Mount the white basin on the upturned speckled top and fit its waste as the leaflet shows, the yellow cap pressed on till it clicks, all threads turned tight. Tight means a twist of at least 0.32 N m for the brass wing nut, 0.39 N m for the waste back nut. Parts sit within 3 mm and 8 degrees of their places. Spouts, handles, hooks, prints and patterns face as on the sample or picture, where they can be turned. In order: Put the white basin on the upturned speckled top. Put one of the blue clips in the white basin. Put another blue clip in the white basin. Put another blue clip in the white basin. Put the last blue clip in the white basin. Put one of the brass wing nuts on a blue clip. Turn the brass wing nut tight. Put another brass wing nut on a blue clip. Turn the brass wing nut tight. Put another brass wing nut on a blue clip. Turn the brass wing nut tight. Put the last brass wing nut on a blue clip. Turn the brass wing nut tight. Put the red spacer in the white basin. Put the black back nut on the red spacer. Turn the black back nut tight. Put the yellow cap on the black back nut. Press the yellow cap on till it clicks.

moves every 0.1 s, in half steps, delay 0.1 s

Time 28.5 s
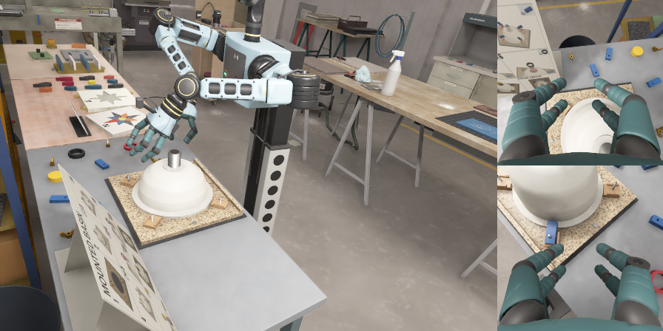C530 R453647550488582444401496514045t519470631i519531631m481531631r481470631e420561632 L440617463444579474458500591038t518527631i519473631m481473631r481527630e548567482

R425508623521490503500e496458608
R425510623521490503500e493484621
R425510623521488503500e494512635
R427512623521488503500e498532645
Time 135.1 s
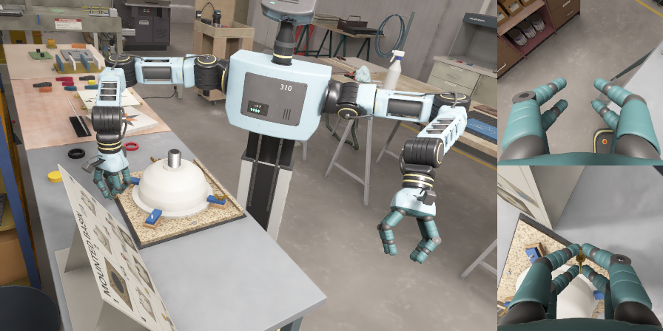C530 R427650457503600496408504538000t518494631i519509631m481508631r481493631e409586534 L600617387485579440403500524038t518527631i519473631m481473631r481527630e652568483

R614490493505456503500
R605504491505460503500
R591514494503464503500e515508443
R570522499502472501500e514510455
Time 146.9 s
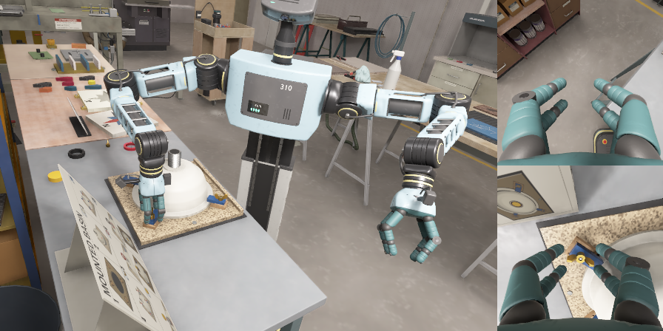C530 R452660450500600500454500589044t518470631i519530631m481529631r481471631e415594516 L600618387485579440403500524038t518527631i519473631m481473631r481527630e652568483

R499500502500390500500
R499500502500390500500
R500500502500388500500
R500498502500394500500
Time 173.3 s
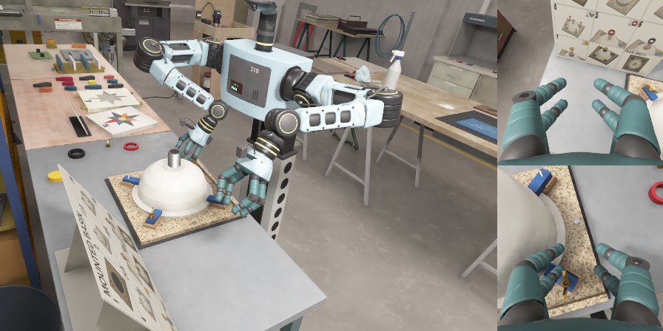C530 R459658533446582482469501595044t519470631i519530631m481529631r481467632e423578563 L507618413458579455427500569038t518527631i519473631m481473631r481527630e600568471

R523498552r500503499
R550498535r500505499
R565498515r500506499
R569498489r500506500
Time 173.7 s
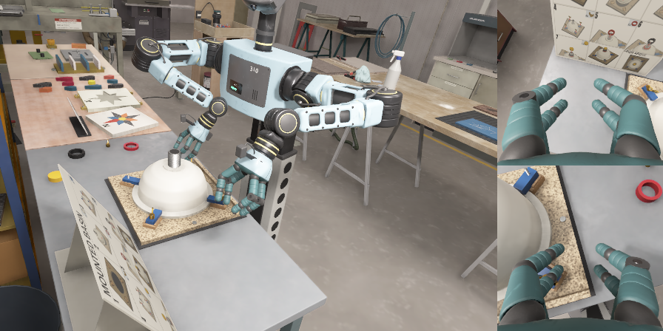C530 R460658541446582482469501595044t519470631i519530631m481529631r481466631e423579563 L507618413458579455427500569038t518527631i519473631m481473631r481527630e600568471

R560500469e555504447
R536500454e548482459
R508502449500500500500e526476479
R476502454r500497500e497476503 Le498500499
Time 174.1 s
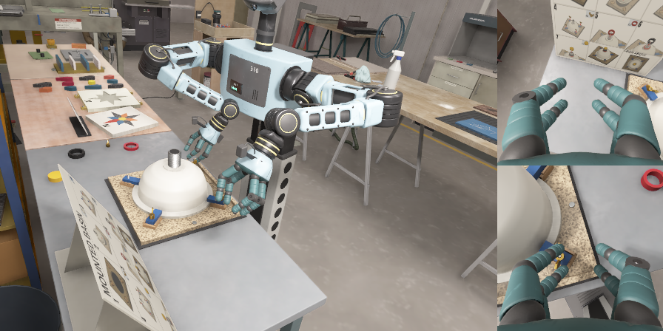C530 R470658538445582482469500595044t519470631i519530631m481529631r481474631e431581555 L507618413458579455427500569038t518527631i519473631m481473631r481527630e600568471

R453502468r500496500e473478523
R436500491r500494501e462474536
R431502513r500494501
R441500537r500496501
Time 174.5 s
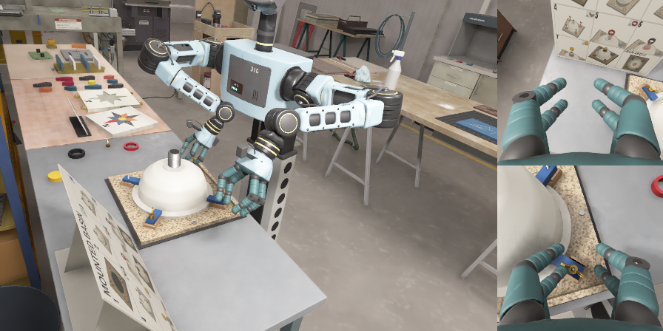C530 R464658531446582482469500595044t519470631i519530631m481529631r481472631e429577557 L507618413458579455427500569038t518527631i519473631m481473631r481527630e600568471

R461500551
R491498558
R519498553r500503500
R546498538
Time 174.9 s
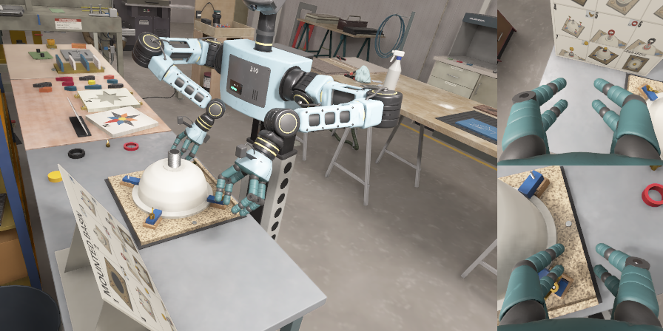C530 R457659537446582482469501595044t519470631i519530631m481529631r481466632e423574563 L507618413458579455427500569038t518527631i519473631m481473631r481527630e600568471

R562498518r500505499
R564500493r500505499
R555500474r500503499
R537500473
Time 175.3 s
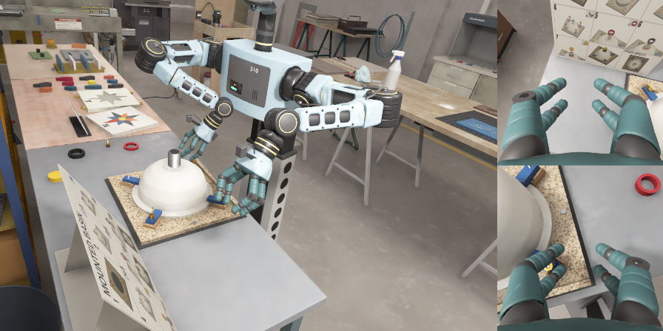C530 R465658541445582482469500595044t519470631i519530631m481529631r481471631e428578558 L507617413458579455427500569038t518527631i519473631m481473631r481527630e600569471

hold
Rr500498501
Rr500497501
Rr500496501
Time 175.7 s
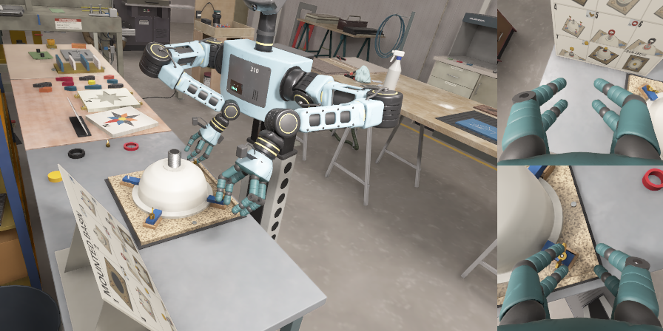C530 R470658538445582482469500595044t519470631i519530631m481529631r481474630e432580555 L507618413458579455427500569038t518527631i519473631m481473631r481527630e600568471

R500500502r500496501
R500500492r500495501
R500502475
R487502464r500495501
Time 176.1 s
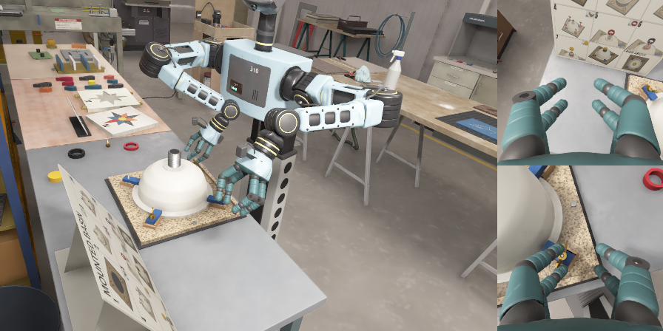C530 R470658537446582482469500595044t519470631i519530631m481529631r481473631e432580554 L507618413458579455427500569038t518527631i519473631m481473631r481527630e600568471

R468502462r500494500
R449502477
R435502497
R435500522
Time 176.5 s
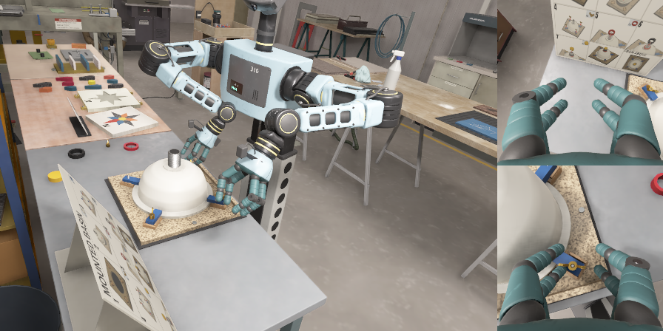C530 R466659532446582482469500595044t519470631i519530631m481529631r481470631e430578556 L508618413458579455427500569038t518527631i519473631m481473631r481527630e600568471

R447500544
R472498554r500502500
R504498557r500504500
R532498548r500505500
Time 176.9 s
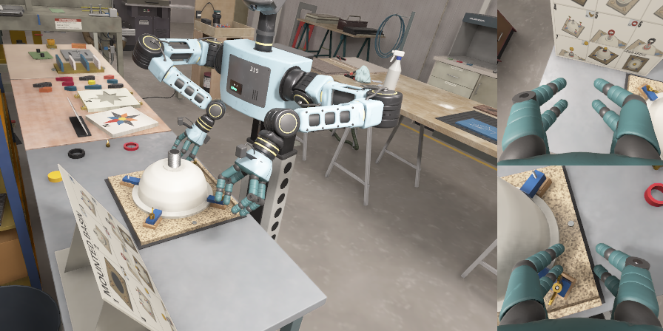C530 R457659536446582482469501595044t519470631i519530631m481529631r481465631e423575563 L507618413458579455427500569038t518527631i519473631m481473631r481527630e600568471

R555498532r500506500
R564498509r500507500
R562500485r500506500
R547494474501500498500r500503500
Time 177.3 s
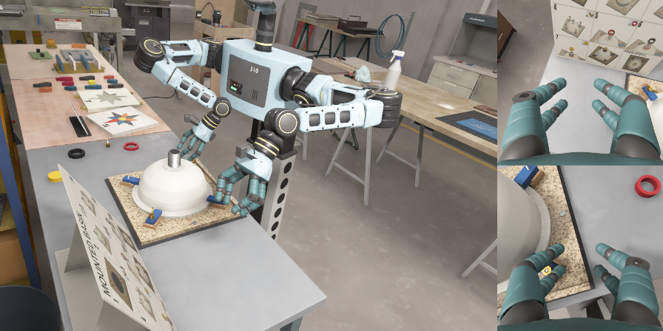C530 R463658542445582482469501595044t519470631i519530631m481529631r481470631e426578559 L507618413458579455427500569038t518527631i519473631m481473631r481527630e600569471

R525482477502500493500
R509472485506500482500
R497466488509500469500r500497500
R494472483513500460500r500496500
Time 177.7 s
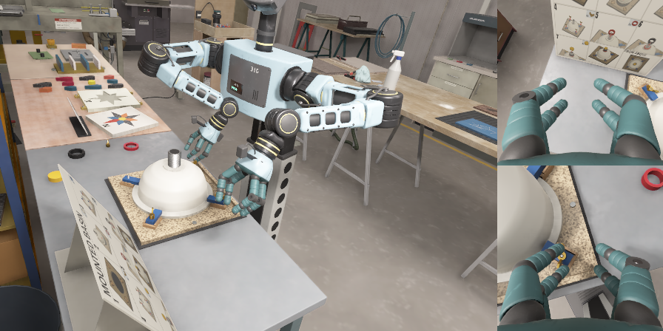C530 R469656538448584483469500595044t519470631i519530631m481529631r481475631e429579557 L508618413458579455427500569038t518527631i519473631m481473631r481527630e600568471

R495482472514500455500r500496500
R500494465513500453500
R499502463513500453500
R499514469513500452500
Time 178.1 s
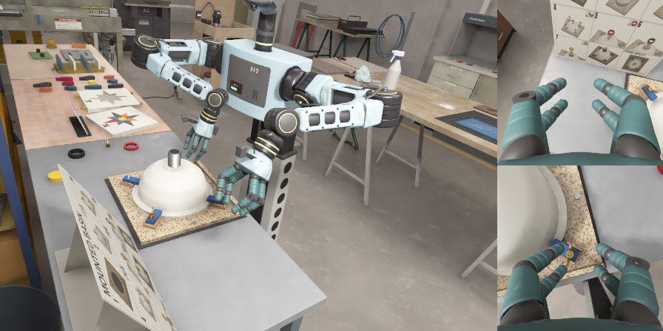C530 R469653534469595491469499595044t519470631i519530631m481529631r481471631e420577568 L507618413458579455427500569038t518527631i519473631m481473631r481527630e600568471

R496526483515500451500
R494534493513492460500
R496536499508476475500
R498528500503446489500e496504507
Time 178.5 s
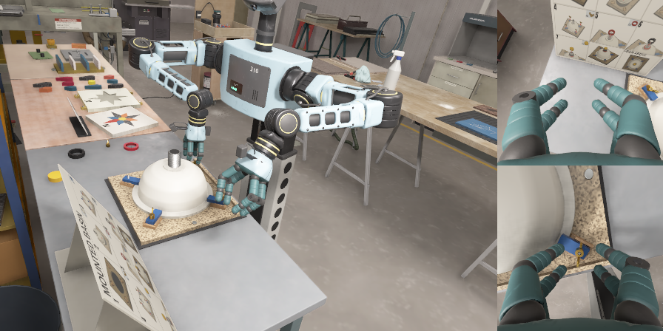C530 R469657530495600499468499595044t519470631i519530631m481529631r481471631e414582576 L507618413458579455427500569038t518527631i519473631m481473631r481527630e600569471

R500518502499412496500
R500506502498384500500
R499502504498370500500
R499500504500364500500
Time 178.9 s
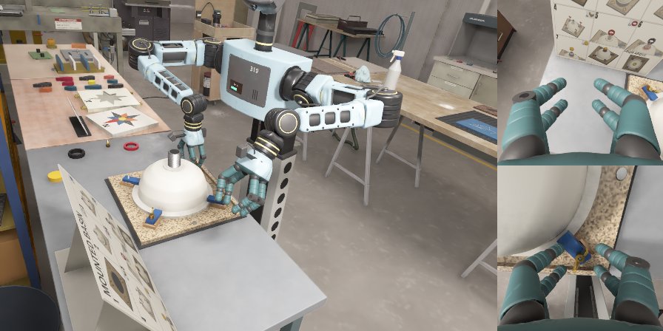C530 R469661530500600500433500574044t519470631i519530631m481529631r481471631e414582577 L507618413458579455427500569038t518527631i519473631m481473631r481527630e600568471

R499498504500362500500
R499498502500362500500
R500500502500362500500
R500500502498362500500e504480493
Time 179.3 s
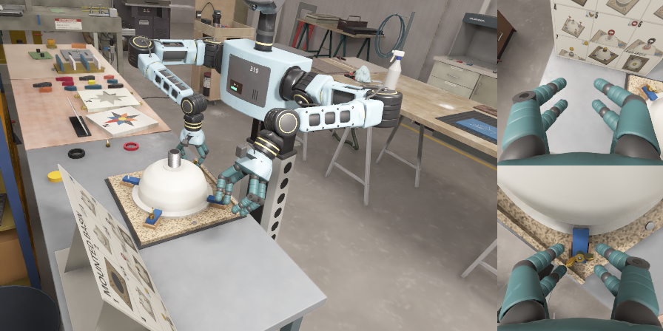C530 R469661530500600500400500506044t519470631i519530631m481529631r481471631e414580576 L507618413458579455427500569038t518527631i519473631m481473631r481527630e600568471

R500500502498362500500
R499498504500362500500
R499498504500362500500
R500498502500362500500
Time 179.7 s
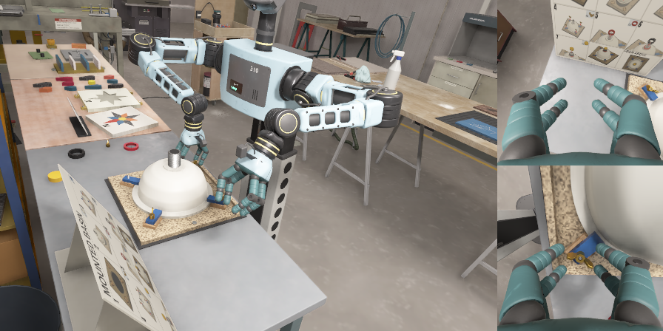C530 R469661530500600500425500434044t519470631i519530631m481529631r481471631e415577575 L507618413458579455427500569038t518527631i519473631m481473631r481527630e600568471

R500500502500362500500
R500500502500386500500
R499500502500426500500
hold
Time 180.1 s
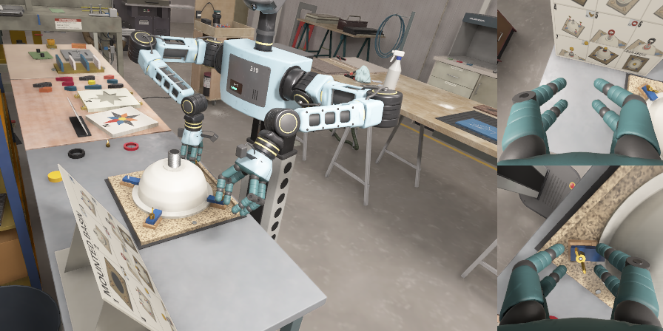C530 R469661530500600500491500400044t519470631i519530631m481529631r481471631e415575575 L507618413458579455427500569038t518527631i519473631m481473631r481527630e600568471

hold
hold
hold
R500498502500502500500t500505500i500495500m500495500r500505500
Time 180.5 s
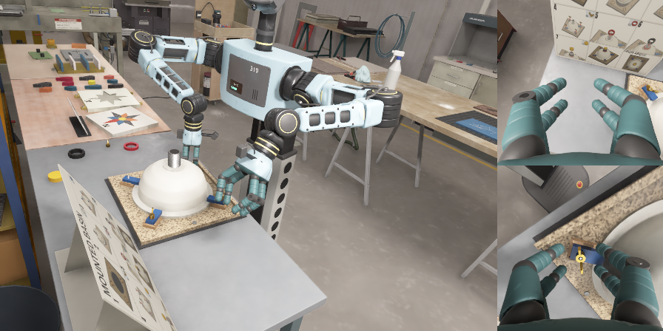C530 R469661530500600500506500400044t519470631i519530631m481529631r481471631e415575575 L507618413458579455427500569038t518527631i519473631m481473631r481527630e600568471

R502496501
R502496501500498500500t500505500i500495500m500495500
R500498502500492500500t500505500i500495500m500495500r500505500
R500500502500488500500t500505500i500495500m500495500r500504500
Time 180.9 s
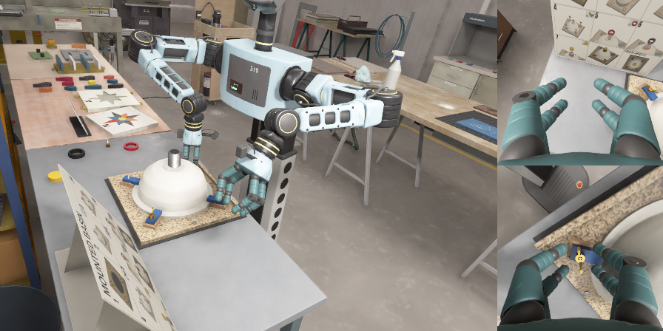C530 R469660530500600500507500400034t519475631i519525631m481525631r481475631e415575574 L507618413458579455427500569038t518527631i519473631m481473631r481527630e600568471

R499500502500488500500t500505500i500495500m500495500r500504500
R501500504500490500500t500505500i500495500m500495500r500504500
Rt500505500i500495500m500495500r500504500
Rt500505500i500495500m500495500r500504500
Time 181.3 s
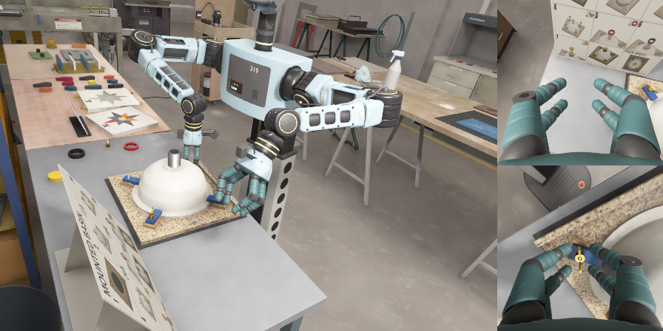C530 R469661530500600500513500401022t519482631i519520631m481519631r481480631e415575574 L507618413458579455427500569038t518527631i519473631m481473631r481527630e600568471

R499498502t500505500i500495500m500495500r500504500
Rt500505500i500495500m500495500r500504500
Rt500505500i500495500m500495500r500504500
Rt500505500i500495500m500495500r500504500
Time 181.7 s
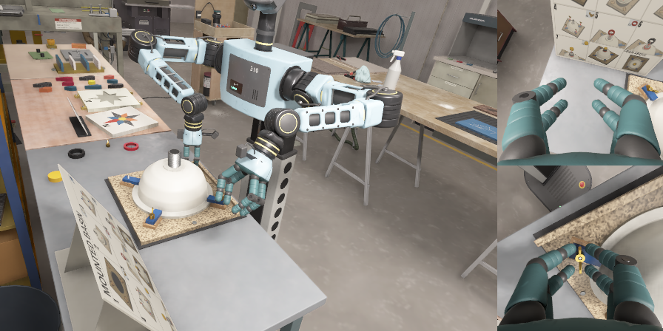C530 R469660530500600500514500401011t519488631i519514631m481514631r481484631e415575574 L507618413458579455427500569038t518527631i519473631m481473631r481527630e600568471

Rt500505500i500495500m500495500r500504500
R501500504500502498500t500505500i500495500m500495500r500504500
R500500502500506498500t500500499i500495500m500495500r500499500
R500500502500524500500t500502499i500499500m500499500r500499500
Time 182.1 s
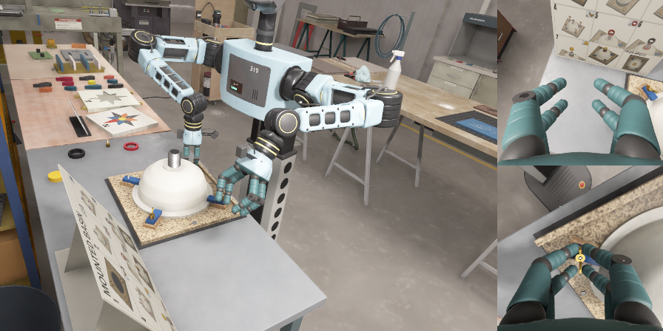C530 R469660530500600500513500401002t519492632i519509631m481509631r481489631e415575575 L507618413458579455427500569038t518527631i519473631m481473631r481527630e600568471

R500500502500548500500t500513494i500483491m500483491r500516492
R501500504500582500500t500524486i500469478m500468478r500533480e500502500
R501500504500608500500t500530479i500460465m500461466r500540469
R501498504500626500500m500462467r500537471
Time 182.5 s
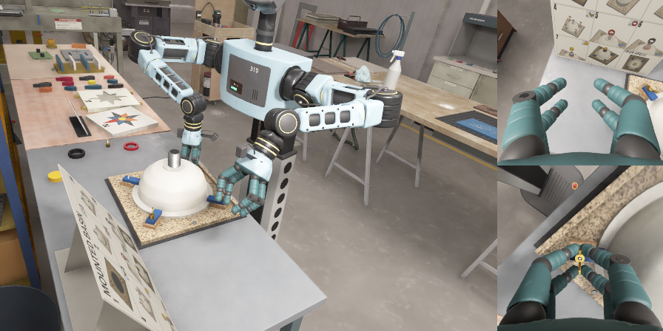C530 R469661529501600500483500401000t519493630i519507630m481506630r481492629e415575575 L507618413458579455427500569038t518527631i519473631m481473631r481527630e600568471

R501498504500634500500i500461466
R500498502500636500500
R500498502500636500500t500528481
R500498502500628500500
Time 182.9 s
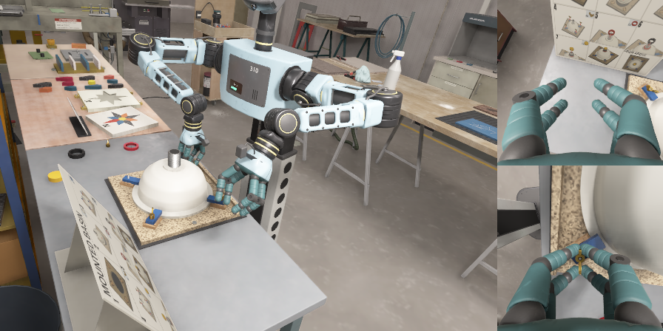C530 R469661530501600500421501439000t519494630i519507630m481506630r481493629e415577575 L507618413458579455427500569038t518527631i519473631m481473631r481527630e600568471

R500498502500616500500e499506502
R500498502500596500500
R500498502500578500500i500462468r500534473
R500498502500558500500
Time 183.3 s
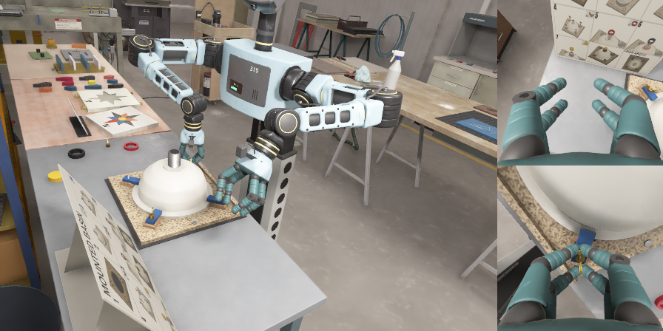C530 R469661530501600500400501496000t518493630i519506630m481508631r481495629e414579576 L507618413458579455427500569038t518527631i519473631m481473631r481527630e600568471

R500498502500542500500
Rm500459465r500532474
hold
hold
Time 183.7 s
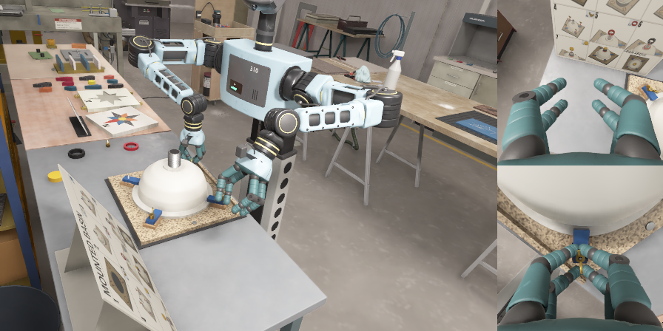C530 R469661530500600500402500517000t518492630i519505630m481509631r481495628e414580576 L507618413458579455427500569038t518527631i519473631m481473631r481527630e600568471

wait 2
R499496502t500516492i500479488m500476486r500518490
Rt500499500i500499500m500501500r500501500
Rt500498500i500502500m500502500r500498500
R501492504t500496500i500504500m500504500r500496500
R499476504t500493500i500510500m500507500r500491500
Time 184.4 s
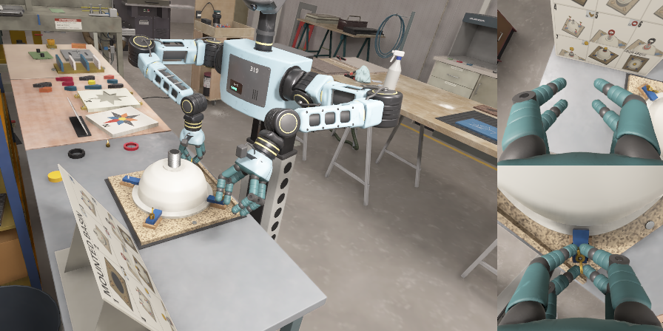C530 R469660529500600500402500518001t518489631i519507631m481511631r481494629e414579576 L507618413458579455427500569038t518527631i519473631m481473631r481527630e600568471

R491456506t500493499i500510500m500507499r500489501
R463446517500496500500t500495500m500505500r500492502
R431446531500490502500m500502500
R401460543500486502500r500498501
